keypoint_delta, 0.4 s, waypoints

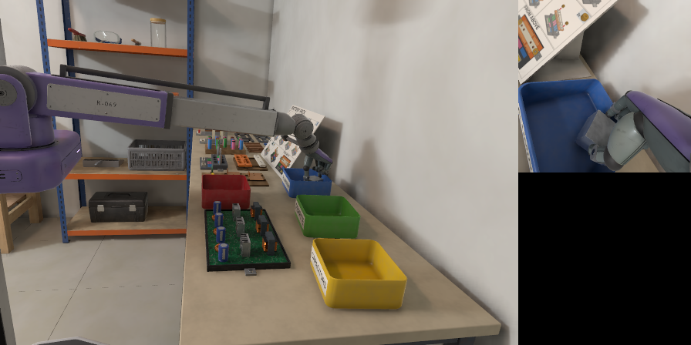R 222 362 1171, -1 100 0, 80 0 60, 24, tips 16 16 122, 17 77 123, 7 32 69, -8 28 64, -17 31 56. Base. Camera 417, 2 28 96, 100 -6 0

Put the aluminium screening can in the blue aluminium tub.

R499507500512500509489500491t505539485i504458488m500500501r500500500l500500501 B500500500
